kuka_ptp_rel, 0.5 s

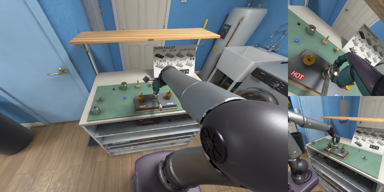R joints 35 -3 30 113 8 33 -10, 487 0 130, 0 1 -100, 100 1 0, 26, tips 15 27 124, 24 67 125, 6 68 125, -10 42 56, -22 42 51. Torso joints 553. Base. Head -7 46. Camera 21 144 580, 69 -9 -72, -13 -99 0

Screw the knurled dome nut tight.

PTP_REL {A1 -3.49, A2 5.54, A3 10.43, A4 -4.37, A5 -37.67, A6 19.85, A7 67.05}
GRIP(10.5)
SET_thumb({thumb_x 0.4, thumb_y 1.4, thumb_z -0.7})
SET_index({index_x -0.4, index_y -1.1, index_z -0.6})
SET_middle({middle_x -0.5, middle_y -1.4, middle_z -0.6})
